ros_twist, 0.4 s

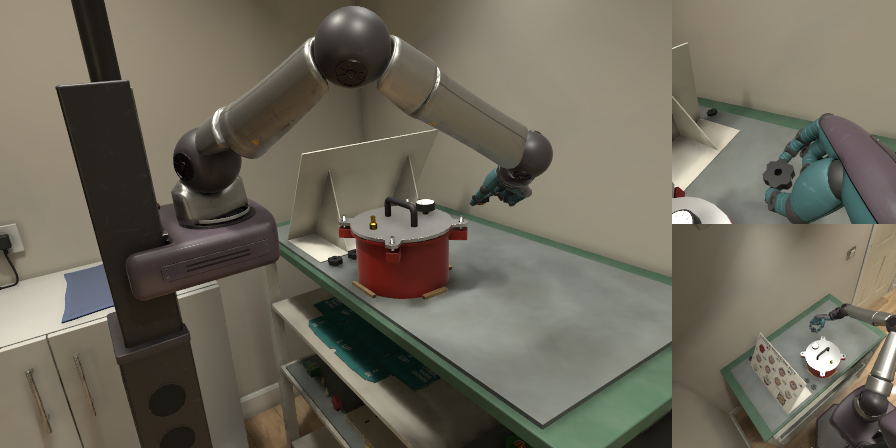R 586 -145 173, -10 71 -70, 98 17 4, 17, tips 15 25 124, 15 69 125, 6 45 63, -10 42 56, -22 42 51. Base. Camera -138 -818 471, 45 83 -33, 86 -50 -8

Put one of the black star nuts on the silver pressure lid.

twist: {linear: {x: -0.112, y: -0.073, z: -0.002}, angular: {x: 0.00, y: 0.00, z: 0.00}}
gripper: {position: 0.002}
thumb: {thumb_x: 0.000, thumb_y: 0.000, thumb_z: 0.000}
index: {index_x: 0.000, index_y: 0.000, index_z: 0.000}
middle: {middle_x: 0.000, middle_y: 0.000, middle_z: 0.000}
ring: {ring_x: 0.000, ring_y: 0.000, ring_z: 0.000}
little: {little_x: 0.000, little_y: 0.000, little_z: 0.000}
cmd_vel: {linear: {x: 0.000, y: 0.000}, angular: {z: 0.000}}
